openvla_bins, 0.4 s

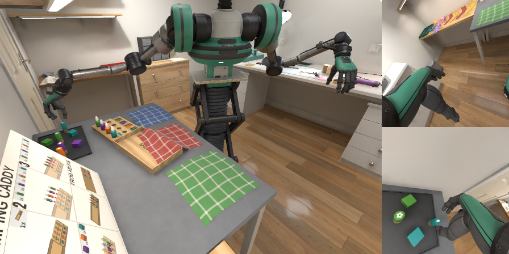R -672 -53 902, 2 84 53, -100 2 2, 41, tips 15 19 124, 24 74 126, 6 74 125, -10 40 66, -21 39 59. L 692 -197 856, 2 85 52, 17 -52 84, 96, tips 15 12 123, 21 -106 124, 4 -106 125, -13 -107 122, -28 -104 102. Base. Camera 512, -2 -85 -52

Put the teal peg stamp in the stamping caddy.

129 135 131 128 128 128 107 128 128 128 128 128 128 128 128 128 128 128 128 128 128 128 128 128 128 128 128 128 255 128 128 128 128 128 128 128 128 128 128 128 128 128 128 128 128 128 128
